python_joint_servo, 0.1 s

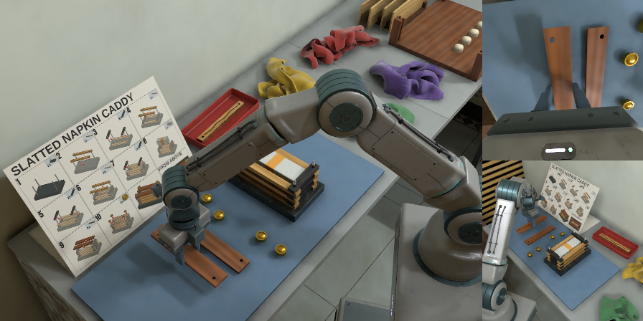R joints -3 45 15 85 -13 51 49, 634 135 65, 1 1 -100, -46 -89 -1, 39. Torso joints 502. Base. Camera 350 759 1091, 17 -66 -73, -97 -24 0
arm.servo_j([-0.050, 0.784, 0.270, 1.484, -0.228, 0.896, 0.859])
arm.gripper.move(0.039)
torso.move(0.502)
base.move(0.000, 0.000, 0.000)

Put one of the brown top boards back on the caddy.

arm.servo_j([0.007, 0.686, 0.291, 1.531, -0.209, 0.949, 0.810])
arm.gripper.move(0.000)
